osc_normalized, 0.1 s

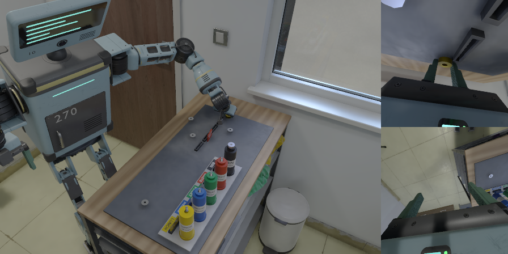R 375 -333 358, 9 1 -100, -17 99 0, 110. L 344 689 26, -16 59 -79, -97 -26 0, 32. Base. Camera 1141 -373 1025, -55 54 -64, 70 72 0

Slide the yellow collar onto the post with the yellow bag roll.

[0.000, 0.000, 0.000, 0.000, 0.000, 0.000, -1.00, 0.000, 0.000, 0.050, 0.001, 0.000, -0.014, 0.53, 0.000, 0.000, 0.000]
